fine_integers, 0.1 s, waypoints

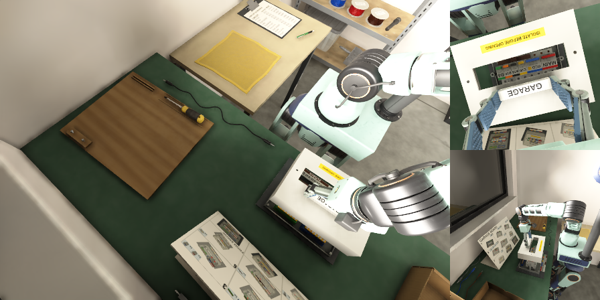R 342 126 202, -20 -2 -98, -5 100 -1, 99. Base. Camera 614 -38 755, -36 -23 -91, -64 77 6
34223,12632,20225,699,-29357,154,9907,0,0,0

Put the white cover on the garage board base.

33773,13297,19031,301,-29315,40,8985,29,-18,0
